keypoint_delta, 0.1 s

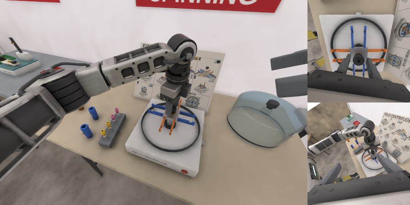R 181 86 153, -72 54 44, 60 16 79, 110. L 69 325 315, 0 100 0, 56 0 83, 46. Base. Head -1 44. Camera 487, 0 69 72, 100 0 0

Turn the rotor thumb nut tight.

R500500500 L500500500473500511527500489 B500500500 E500499
